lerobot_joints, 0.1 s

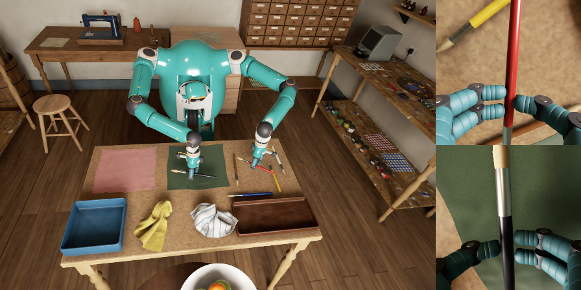R joints 84 26 -78 69 83 -80 -105, 514 -28 28, 0 1 -100, -96 27 0, 13, tips 0 -17 129, 12 14 130, -12 14 131. L joints 73 63 -73 90 -94 77 7, 494 283 49, 1 -1 -100, 82 -57 1, 7, tips 0 14 129, 12 -11 131, -12 -11 130. Torso joints 487. Base. Camera 1316 -81 1000, -71 14 -69, 13 99 7
{"right_j1.pos": 83.7, "right_j2.pos": 26.2, "right_j3.pos": -77.7, "right_j4.pos": 69.0, "right_j5.pos": 83.3, "right_j6.pos": -79.8, "right_j7.pos": -104.8, "right_grip.pos": 10, "right_thumb_x.pos": 0.0, "right_thumb_y.pos": -16.6, "right_thumb_z.pos": 129.2, "right_index_x.pos": 11.5, "right_index_y.pos": 13.7, "right_index_z.pos": 130.5, "right_middle_x.pos": -11.5, "right_middle_y.pos": 13.7, "right_middle_z.pos": 130.5, "left_j1.pos": 73.0, "left_j2.pos": 63.2, "left_j3.pos": -73.0, "left_j4.pos": 90.2, "left_j5.pos": -93.6, "left_j6.pos": 77.2, "left_j7.pos": 7.5, "left_grip.pos": 6, "left_thumb_x.pos": 0.0, "left_thumb_y.pos": 13.8, "left_thumb_z.pos": 129.5, "left_index_x.pos": 11.5, "left_index_y.pos": -10.6, "left_index_z.pos": 130.6, "left_middle_x.pos": -11.5, "left_middle_y.pos": -10.9, "left_middle_z.pos": 130.2, "t1.pos": 487.1, "forward.pos": 0.0, "left.pos": 0.0, "turn_left.pos": 0.0}

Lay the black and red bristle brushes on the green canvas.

{"right_j1.pos": 83.7, "right_j2.pos": 24.4, "right_j3.pos": -78.0, "right_j4.pos": 67.4, "right_j5.pos": 82.7, "right_j6.pos": -79.1, "right_j7.pos": -109.9, "right_grip.pos": 0, "right_thumb_x.pos": 0.0, "right_thumb_y.pos": -14.5, "right_thumb_z.pos": 128.3, "right_index_x.pos": 11.5, "right_index_y.pos": 11.4, "right_index_z.pos": 129.6, "right_middle_x.pos": -11.5, "right_middle_y.pos": 11.4, "right_middle_z.pos": 129.7, "left_j1.pos": 73.0, "left_j2.pos": 62.7, "left_j3.pos": -73.0, "left_j4.pos": 90.2, "left_j5.pos": -93.8, "left_j6.pos": 77.3, "left_j7.pos": 11.8, "left_grip.pos": 0, "left_thumb_x.pos": 0.0, "left_thumb_y.pos": 10.9, "left_thumb_z.pos": 127.9, "left_index_x.pos": 11.5, "left_index_y.pos": -7.9, "left_index_z.pos": 129.4, "left_middle_x.pos": -11.5, "left_middle_y.pos": -8.1, "left_middle_z.pos": 128.9, "t1.pos": 487.1, "forward.pos": -0.2, "left.pos": -0.2, "turn_left.pos": 0.0}
